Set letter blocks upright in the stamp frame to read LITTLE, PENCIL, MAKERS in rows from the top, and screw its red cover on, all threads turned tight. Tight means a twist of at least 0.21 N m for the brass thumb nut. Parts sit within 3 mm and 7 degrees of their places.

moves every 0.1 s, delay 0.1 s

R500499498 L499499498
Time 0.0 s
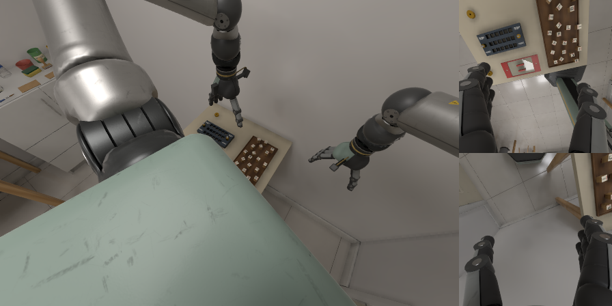C559 R593636314500600499440500580126t500425645i523574647m500574647r477574647e603536247 L498613365500600500561500421126t500576645i523426647m500426647r477426647e431510351 E553559

Ri500503499r500503499
Ri500511495r500511495
Ri500517491r500517491
Ri500519489r500519489
Ri500516489r500516489
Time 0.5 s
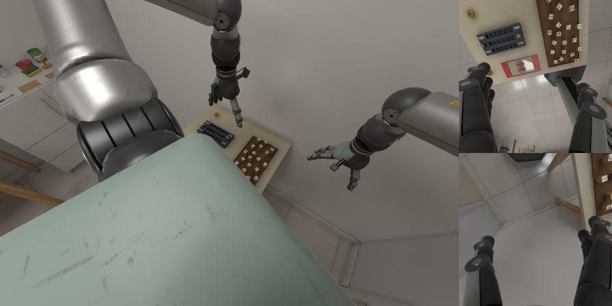C559 R593636314500600499440500580126t500425645i523583643m500574647r477583643e603536247 L498613365500600500561500421126t500576645i523426647m500426647r477426647e431510351 E553559

Ri500512491r500512491
Ri500508493r500508493
Ri500505496r500505496
hold
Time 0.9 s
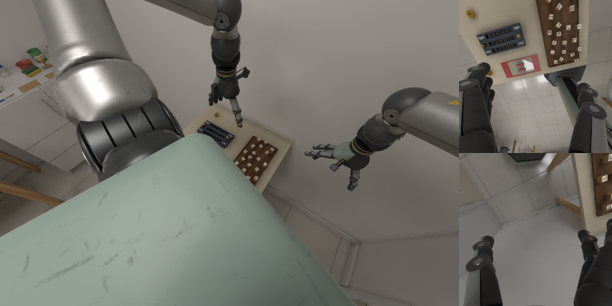C559 R593636314500600499440500580126t500424645i523600631m500574647r477600631e603536247 L498613365500600500561500421126t500576645i523426647m500426647r477426647e431510351 E553559

R503498492500497500500t500504500m500496500 Lt500496500i500504500m500504500r500504500
R510496483500491500500t500507500m500493500 Lt500493500i500508500m500508500r500508500
R521494469501483500500t500510500m500491500 Lt500490500i500510500m500510500r500510500
R531492454501475500500t500511500m500490500 Lt500489500i500510500m500510500r500510500
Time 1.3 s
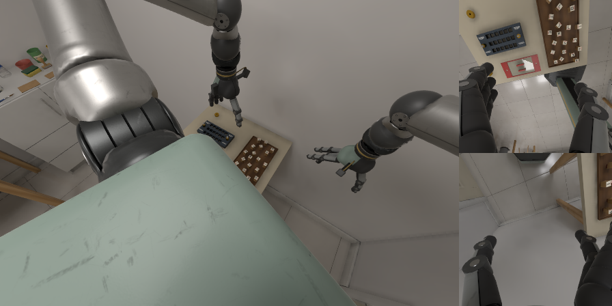C559 R596635309500600499433500574121t500430645i523603629m500568647r477603629e606535243 L498613365500600500561500421120t500570645i523432647m500432647r477432647e432510351 E553559

R535490446500471500500t500509500m500490500e525480453 Lt500491500i500510500m500510500r500510500
R536489445500470500500t500508499m500489499e520479453 Lt500493500i500510500m500510500r500510500
R536490446500470500500t500506499m500489499e516481452 L499499499t500494500i500511500m500511500r500511500
R535490446499470500500t500506500m500489500 Lt500494500i500511500m500511500r500511500
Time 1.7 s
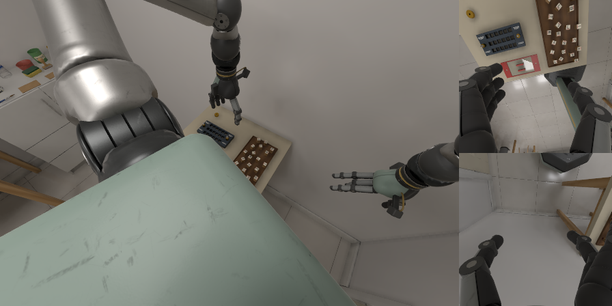C559 R611631287500600500408500538097t500441645i523603629m500555647r477603629e616527224 L498613365500600500561500421097t500560646i523445647m500445647r477445647e431510351 E553559

R535490446499469500500t500507500m500490500 Lt500493500i500511500m500511500r500511500
R537490444499468500500t500508500m500489500e510495447 Lt500492499i500511500m500511500r500511500
R537490444500469500500t500509500m500489500e508502447 Lt500491499i500512500m500512500r500512500
R538490444500469500500t500509499m500488500e505505447 Lt500491500i500505500m500505500r500505500
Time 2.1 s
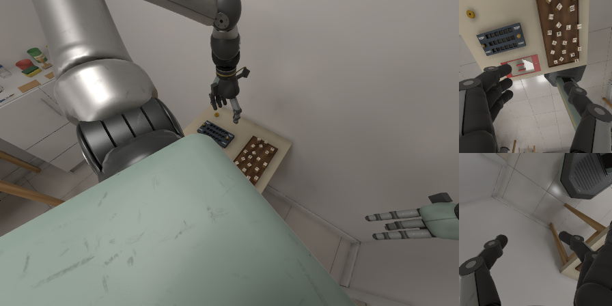C559 R627627264499600500400499493077t500448645i523603629m500542646r477603629e622521200 L498613365500600500561500421076t500553645i523458647m500458647r477458647e431510351 E553559

R538490444499469499500t500509499m500488500 Lt500490500i500505500m500505500r500505500
R536490446499469499500t500509500m500488500e498504456 Lt500490500i500504500m500504500r500504500
R529491455499474499500t500508500m500488500e497505463 Lt500490500
R519494469499483500500t500509500m500489500 Lt500498500
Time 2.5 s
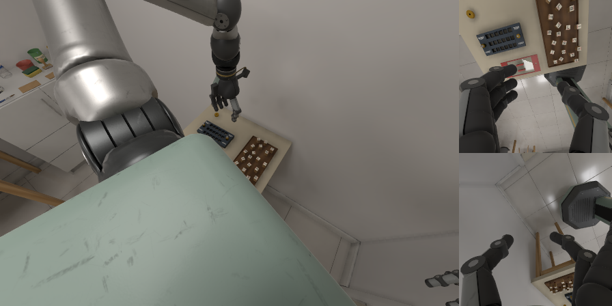C558 R641623244499600500411500454056t500456645i523603629m500530647r477603629e622523178 L498613365500600500561500421062t500544645i523464647m500464647r477464647e431510352 E553559

R511497483499490500500t500511500m500495500 Lt500490499i500507499m500507499r500507499
Rt500512500m500496500 Lt500498500i500501500m500501500r500501500
R499499500t500512500 Lt500496500i500501500m500501500r500501500
Rt500512500 Lt500499500i500497500m500497500r500497500
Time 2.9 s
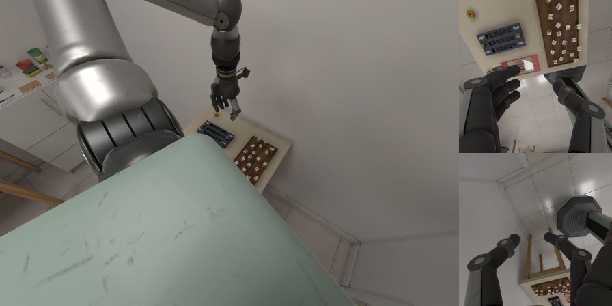C558 R647622235499600500420499439034t500469645i523603629m500520647r477603629e621524171 L498613365500600500561500421050t500536645i523468647m500468647r477468647e431510352 E553559

Rt500503499i500499501m500494498r500499501
Rt500510497i500495504m500482494r500495504
Rt500502500i500501500m500501500r500501500
R499499498t500501500i500501499m500502501r500501499 L499498497
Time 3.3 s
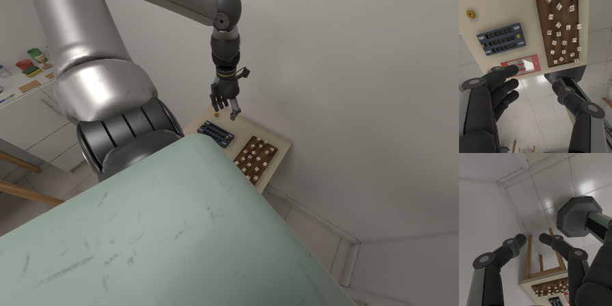C558 R647622235499600500420499439014t500478644i523600631m500510644r477600631e622523171 L498613365500600500561500421051t500535645i523466647m500466647r477466647e431510352 E553559

Rt500501501m500509503
hold
L498499499
hold
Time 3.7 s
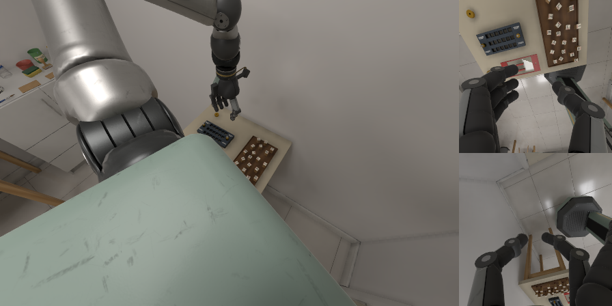C559 R647622235499600500420499439021t500479644i523602630m500517646r477602630e621523171 L498612365500600500561500421051t500535645i523466647m500466647r477466647e431510351 E553559

hold
L499500499
L499500499500498499500
L498501499499495499500
L497503500499493498500
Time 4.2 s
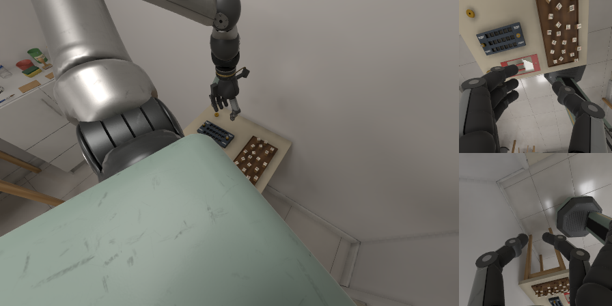C559 R647622235499600500420499440021t500480644i523602629m500518646r477602629e621523171 L498612365501600500562499421051t500535645i523466647m500466647r477466647e430510351 E553559

L497504500498491497500
L497505499498489497500
L497507499497487497500
L498509498496485496500e489518501
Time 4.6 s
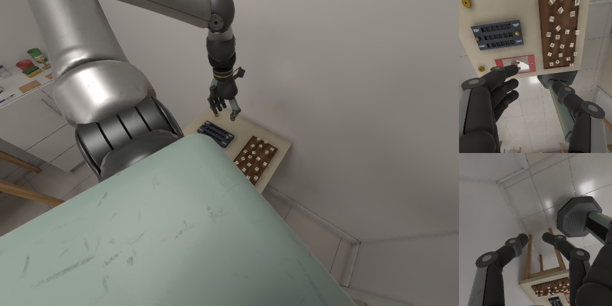C559 R647622235499600500420499440021t500480644i523602629m500518646r477602629e621523171 L497614365504600498570495429051t500535645i523466647m500466647r477466647e427514351 E553559

L499510496495484496500e488523502
L501512494494483496500e490526503
L504514493493483496500e492528504
L508516491492482496500e494531505
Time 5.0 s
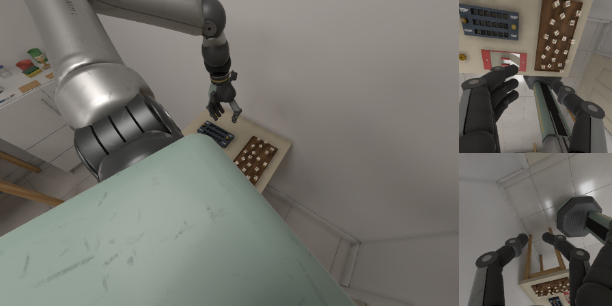C559 R647622235499600500420499440021t500480644i523602629m500518646r477602629e621523171 L497619364511599493584487447051t500535645i523466647m500466647r477466647e421523351 E553559

L511517488491481497500e496534506
L515517485491482497500e498536506
L519517483490483497500e502537507
L523517480489483498500e508538509
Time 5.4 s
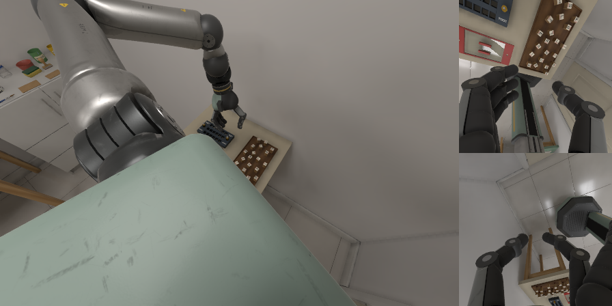C559 R647622235499600500420499440021t500480644i523602629m500518646r477602629e622523171 L503627359520596483594476478051t500535645i523466647m500466647r477466647e419536353 E553559

L526516478489484499500
L530516476488486500500
L532513475489488502500e523533512
L533511473490488503500e529528513
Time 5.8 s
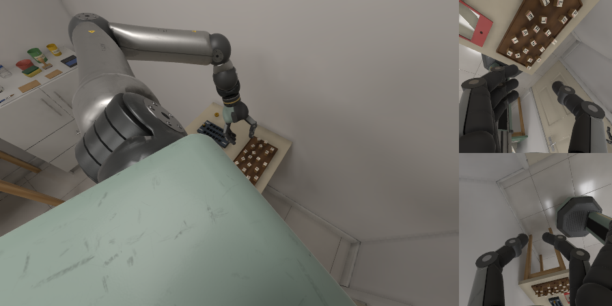C559 R647622235499600500420499440021t500480644i523602629m500518646r477602629e622523171 L513633351527593474596473502051t500535645i523466647m500466647r477466647e424552357 E553559

L536508472491489504500e535523514
L534508470491491505500e537521513
L532505473493492506500e538514512
L530504474495493507500e542508512
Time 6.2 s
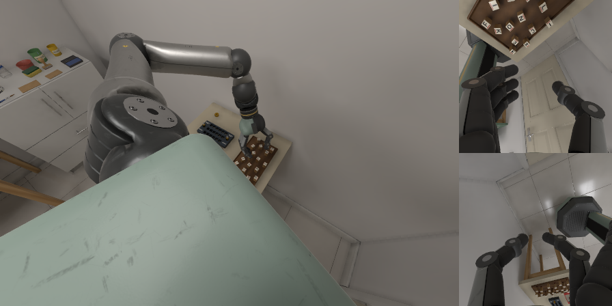C559 R647622235499600500420499440021t500480644i523602629m500518646r477602629e621523171 L529639338527589463595481524051t500535645i523466647m500466647r477466647e437562363 E553559

L527503477498493508500e544502511
L524502479500494508500e544498509
L521500483501495508500e542494507
L518500487503494509500e543488506
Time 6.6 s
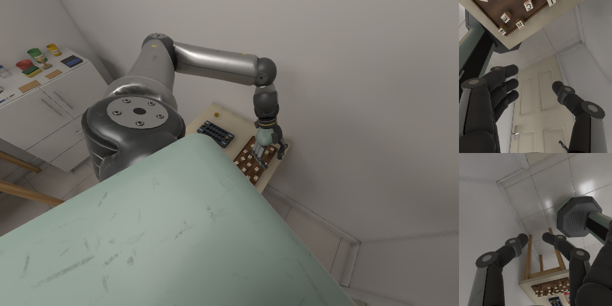C559 R647622235499600500420499440021t500480644i523602629m500518646r477602629e621523171 L542640328520590462594493534051t500535645i523466647m500466647r477466647e455563367 E553559

L515500492505494508500e540484504
L513499496507494508500e539482502
L510498500508494507500e536482500
L509497503508494507500e532479498
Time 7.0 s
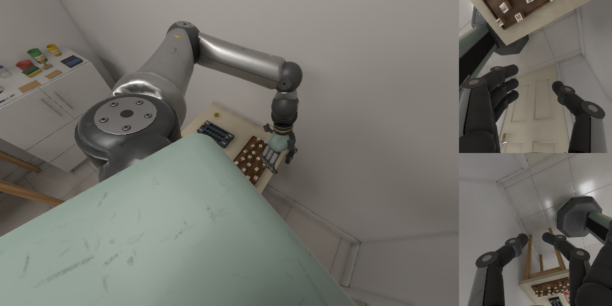C559 R647622235499600500420499440021t500480644i523602629m500518646r477602629e621523171 L549641325512594469591503542051t500535645i523466647m500466647r477466647e472557369 E553559

L507497506508494506500e529476497
Re500501503 L506496509509494505500e527477496
L504496510510495504500e523479496
L503495511509495503500e521479494
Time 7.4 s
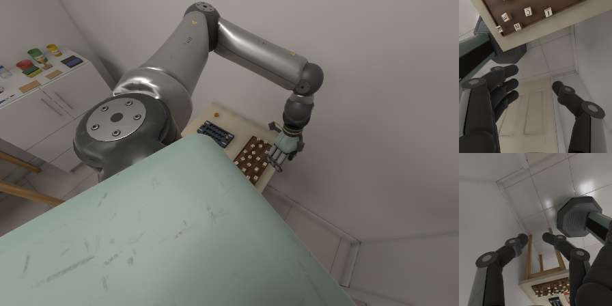C559 R647622235499600500420499440021t500480644i523602629m500518646r477602629e621523171 L552640328505598482586505551051t500535645i523466647m500466647r477466647e484547368 E553559

L502495511508495503500e517482495
L502495511507495502500e514486495
L501495510506496502500e514487494
L500496507505497501500e511490495
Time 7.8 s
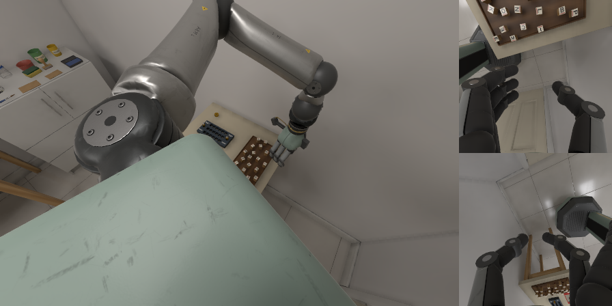C559 R647622235499600500420499440021t500480644i523602629m500518646r477602629e621523171 L554638333501600495582502558051t500535645i523466647m500466647r477466647e491539366 E553559

L500497504503498501500e506494498
L500498503e505497498
L499499501501500500500
hold
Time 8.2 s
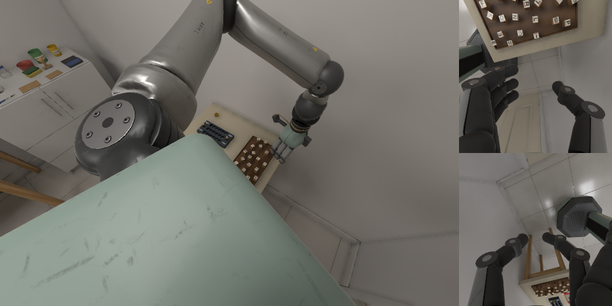C558 R647622235499600500420499440021t500480644i523602629m500518646r477602629e621523171 L554637336500600499580501560051t500535645i523466647m500466647r477466647e493536365 E553559

hold
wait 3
L498500501
hold
hold
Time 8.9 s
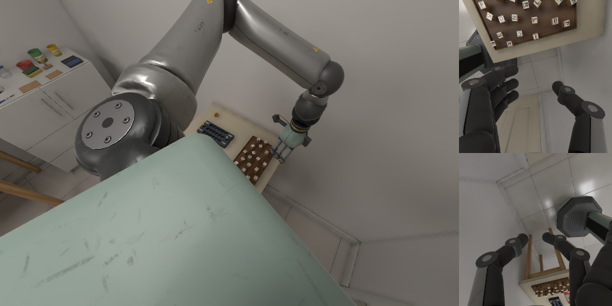C558 R647622235499600500420499440021t500480644i523602629m500518646r477602629e621523171 L554637336500600500580500560051t500535645i523466647m500466647r477466647e493536365 E553559

hold
R499501499 L499502499
R499508499e501511501 L499508499e502510500
R499516500e501519501 L499516500e501518500
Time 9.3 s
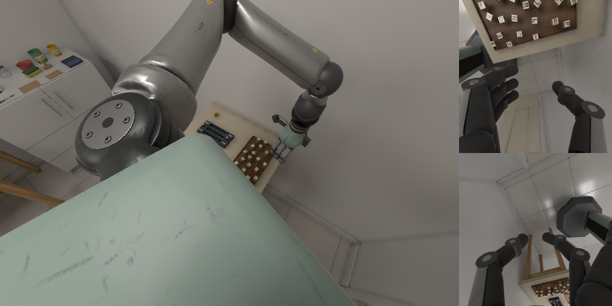C558 R647622235499600500420499439021t500480644i523602629m500518646r477602629e621523171 L554637336500600500580500560051t500535645i523466647m500466647r477466647e493536365 E553559

R499523500e501524502 L499523500e502523500
R499523500e501523503 L499524500e502523500
R498523500e501522502 L499523500e502523500
R498518500e500519502 L499518500e501520500
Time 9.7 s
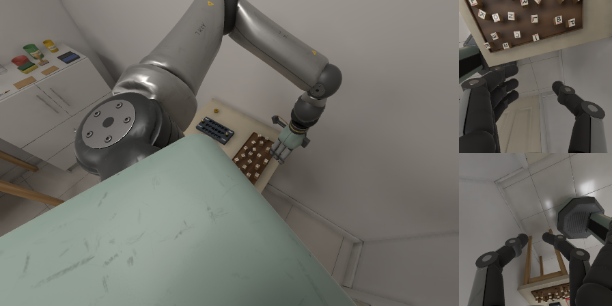C559 R647624235499600500420499440021t500480644i523602629m500518646r477602629e621523171 L554639336500600500580500560051t500535645i523466647m500466647r477466647e494536365 E553559

R499519499e500521502 L499519499e501521500
R499519499e500522502 L499520499e501522500
R499516500e500520502 L499516500e501519499
R499508500e500512502 L499508500e500512499
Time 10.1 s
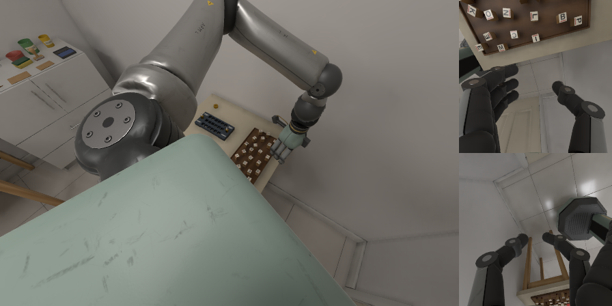C558 R647623235499600500420499440021t500480644i523602629m500518646r477602629e621523171 L554638336500600500580500560051t500535645i523466647m500466647r477466647e494535365 E553559

hold
hold
hold
hold
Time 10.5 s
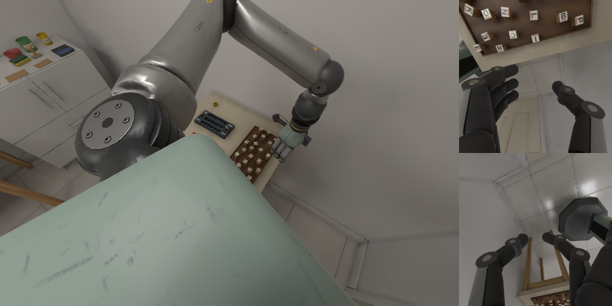C558 R647621235499600500420499439021t500480644i523602629m500518646r477602629e621523171 L554637336500600500580500560051t500535645i523466647m500466647r477466647e493536365 E553559

hold
B500502501
B499508503
B498516505
B498525508
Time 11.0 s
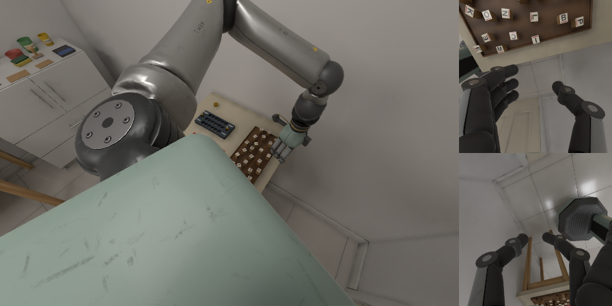C558 R646622235499600500420499440021t500480644i523602629m500518646r477602629e620523172 L554637336500600500580500560051t500535645i523466647m500466647r477466647e492536366 E553559

B497533512
B496540514
B495547516
B495552518
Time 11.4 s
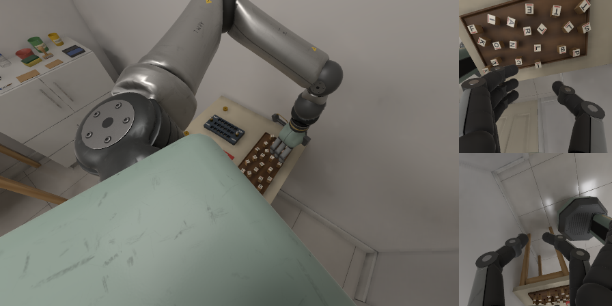C558 R646622235499600500420499440021t500480644i523602629m500518646r477602629e620523172 L554637337500600500580500560051t500535645i523466647m500466647r477466647e492536366 E553559

B494557520
B493562522
B493565522
B493567523
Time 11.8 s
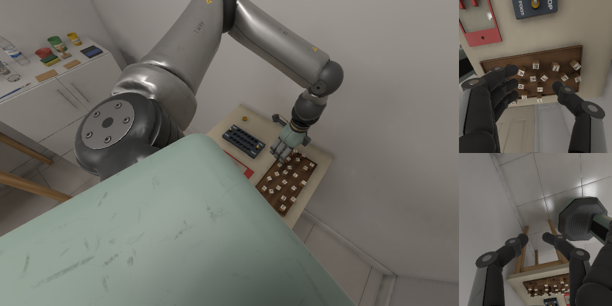C558 R646622235499600500420499440021t500480644i523602629m500518646r477602629e620523171 L554637336500600500580500560051t500535645i523466647m500466647r477466647e492536366 E553559

B492570524
B492570525
B493569524
B493568524
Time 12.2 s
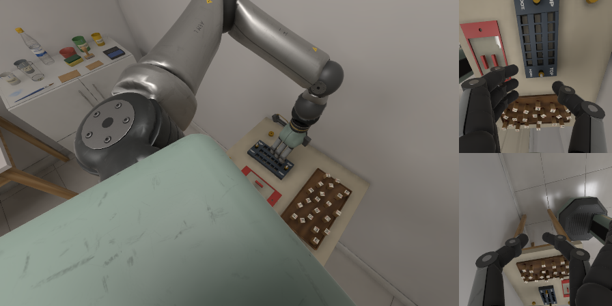C559 R646622235499600500420499439021t500480644i523602629m500518646r477602629e621523170 L554637336500600500580500560051t500535645i523466647m500466647r477466647e493536365 E553559

B493567524
R499499500 B493563522
B493559521
B494555519
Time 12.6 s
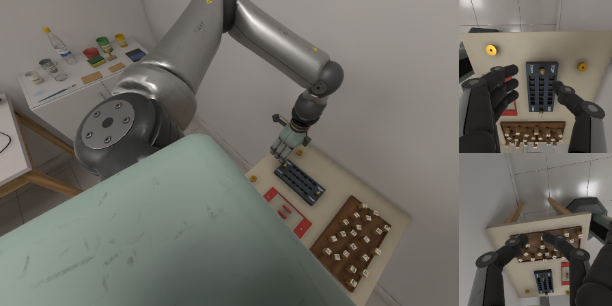C559 R647621235499600500420499440021t500480644i523602629m500518646r477602629e621523170 L554637336500600500580500560051t500535645i523466647m500466647r477466647e493536365 E553559

B495549517
B496542515
B496536513
B497528509
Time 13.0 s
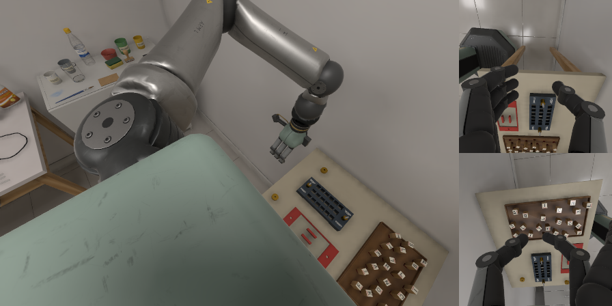C559 R647621235499600500420499440021t500480644i523602629m500518646r477602629e622523170 L555637336500600500580500560051t500535645i523466647m500466647r477466647e494536365 E553559

B498521507
B499512505
hold
hold
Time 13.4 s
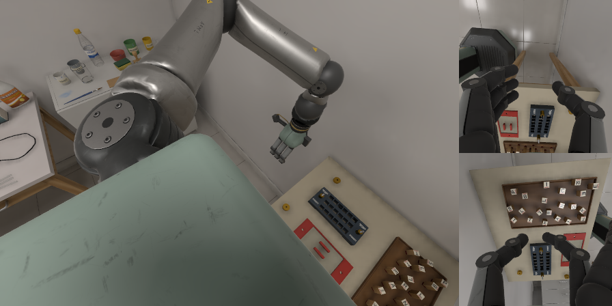C559 R647621235500600499420499440021t500480644i523602629m500518646r477602629e622523170 L555637336500600500580500560051t500535645i523466647m500466647r477466647e494536364 E553559

B500500500
E492500
E473499
E444498
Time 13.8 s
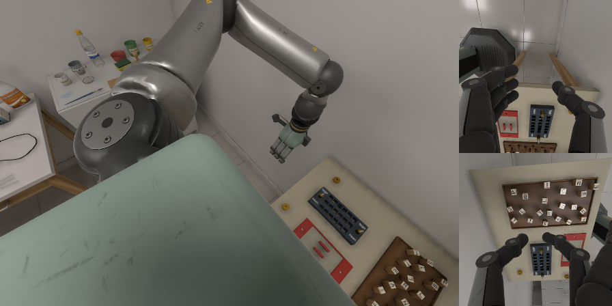C558 R646622236499600500421499439021t500480644i523602629m500518646r477602629e621523172 L553637337500600500579500561051t500535645i523466647m500466647r477466647e492536366 E553559

E412497
E383496
E360495
E346494
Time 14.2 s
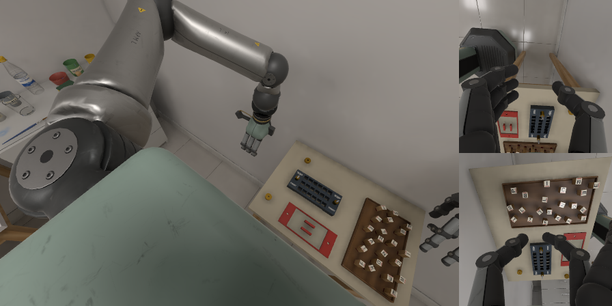C558 R638622281499600500444499417021t500480644i523602629m500518646r477602629e635524212 L519637348500600500556500583051t500535645i523466647m500466647r477466647e452536356 E535558

E341494
E346494
E361495
E383496
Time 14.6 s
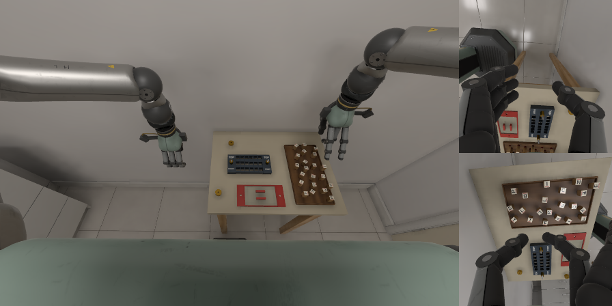C557 R578622356500600499508499400021t500480644i523602629m500518646r477602629e618524300 L443637333500600500492500600051t500535645i523466647m500466647r477466647e386536297 E496557

E411497
E445498
hold
hold
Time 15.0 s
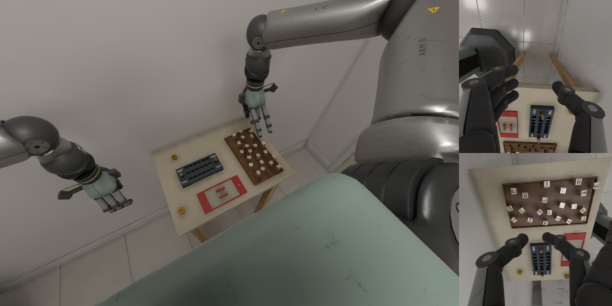C556 R522622377500600499547499412021t500480644i523602629m500518646r477602629e581524341 L408638301500600500453500588051t500535645i523466647m500466647r477466647e369537245 E472556

hold
hold
hold
hold
R506499488
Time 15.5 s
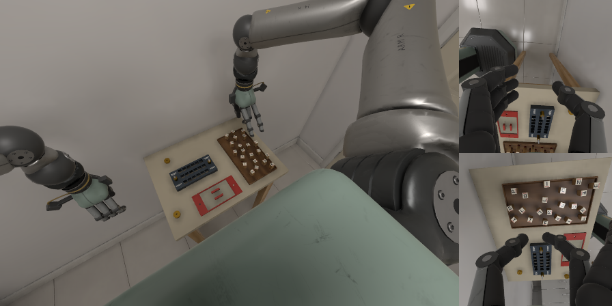C556 R513622378500600499553499415021t500480644i523602629m500518646r477602629e574524346 L404638295500600500447500585051t500535645i523466647m500466647r477466647e369537237 E469556

R512499478
R515498476
R512498480
R507499488
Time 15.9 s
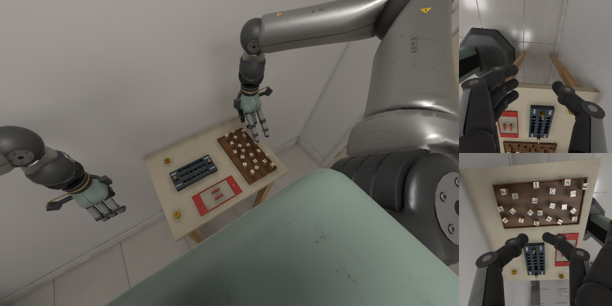C556 R517622371500600499553499415021t500480644i523602629m500518646r477602629e581525344 L404638295500600500447500585051t500535645i523466647m500466647r477466647e369537237 E469556

hold
hold
hold
R500499498
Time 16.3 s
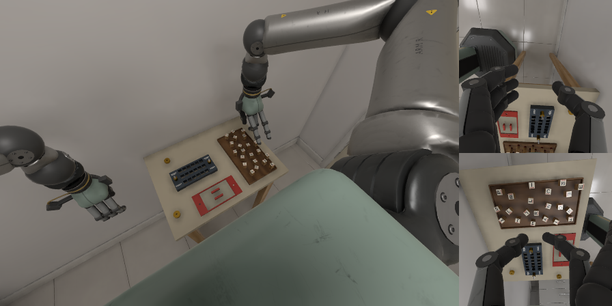C556 R519622368500600499553499415021t500480644i523602629m500518646r477602629e583526343 L403638295500600500447500585051t500535645i523466647m500466647r477466647e369537237 E469556

hold
R500499497
hold
hold
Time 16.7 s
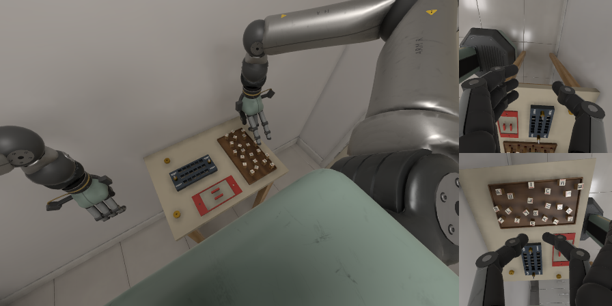C555 R519622368500600499553499415021t500480644i523602629m500518646r477602629e583526343 L403638295500600500447500585051t500535645i523466647m500466647r477466647e369537237 E469556

hold
R501499500500501500500
R502500501
R503509502499503500500
R504519503499504499500
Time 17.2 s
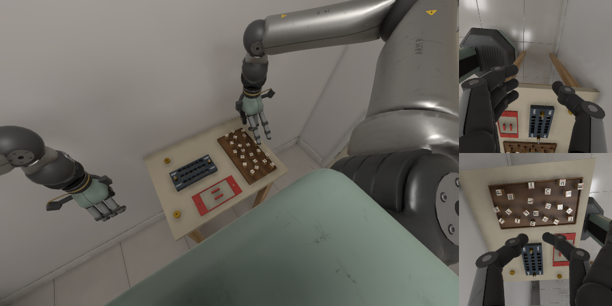C556 R519623368500600499552499415021t500480644i523602629m500518646r477602629e583526343 L403638295500600500447500585051t500535645i523466647m500466647r477466647e369537237 E469556

R505525505499504499500
R504525505499504500500
R504524505500504500500
R504524504500504500500e496516505
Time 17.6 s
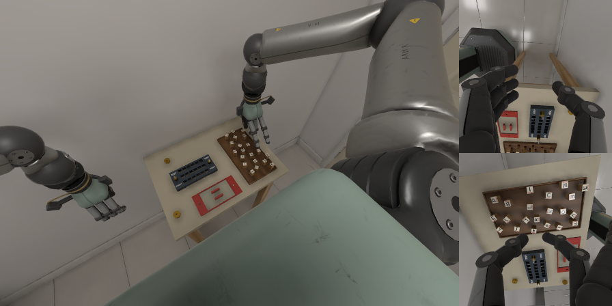C556 R521632371501600497547497412021t500480644i523602629m500518646r477602629e582530345 L403638295500600500447500585051t500535645i523466647m500466647r477466647e369537237 E469556

R504523504499504500500e495517505
R505524504499504500500e494518505
R504524504499504499500e495519505
R504524504499504499500
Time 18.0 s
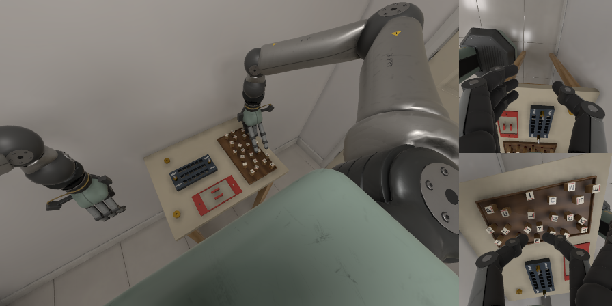C556 R522643373501600496541495409021t500480644i523602629m500518646r477602629e580537347 L403638295500600500447500585051t500535645i523466647m500466647r477466647e369537237 E469556

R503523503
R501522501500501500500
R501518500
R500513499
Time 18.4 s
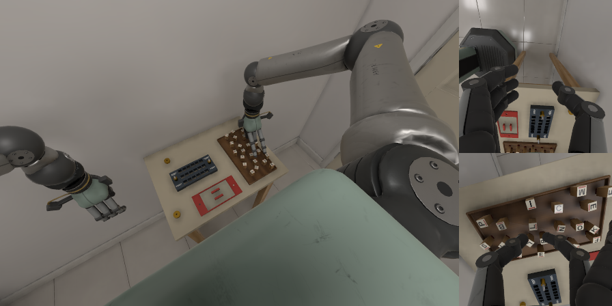C556 R524654375502600494538494408021t500480644i523602629m500518646r477602629e578544349 L403638295500600500447500585051t500535645i523466647m500466647r477466647e369537237 E469556

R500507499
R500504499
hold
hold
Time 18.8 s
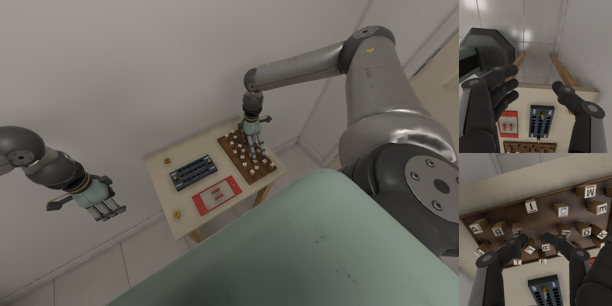C556 R524659375502600494538494408021t500480644i523602629m500518646r477602629e577546349 L404638295500600500447500585051t500535645i523466647m500466647r477466647e369537237 E469556

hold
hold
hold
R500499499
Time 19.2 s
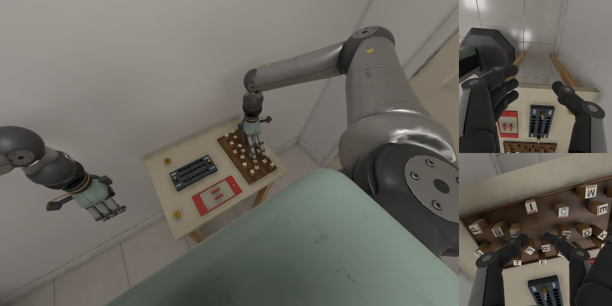C556 R524659375502600494538494408021t500480644i523602629m500518646r477602629e577546349 L403638295500600500447500585051t500535645i523466647m500466647r477466647e369537237 E469556

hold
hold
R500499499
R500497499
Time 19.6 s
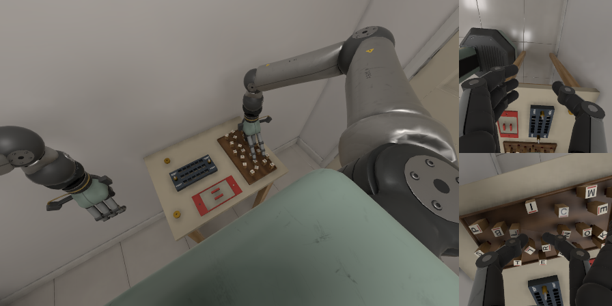C556 R524659375502600494538494408021t500480644i523602629m500518646r477602629e577546349 L403638295500600500447500585051t500535645i523466647m500466647r477466647e369537237 E469556

R499488499
R497479500501499501500
R495475500501498501500
R495475500501497500500
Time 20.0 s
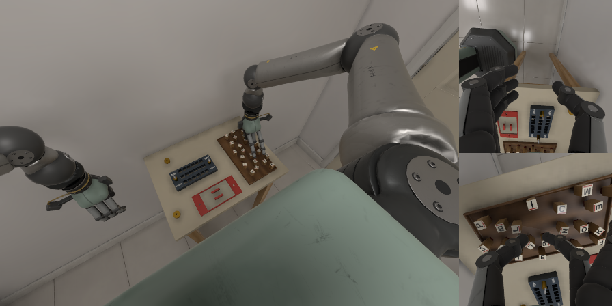C556 R523654375502600495538495408021t500480644i523602629m500518646r477602629e578544348 L404638295500600500447500585051t500535645i523466647m500466647r477466647e369537237 E469556

R494474500501497500500
R494475500501497500500
R494476500501497500500
R494475500501497501500e497486499
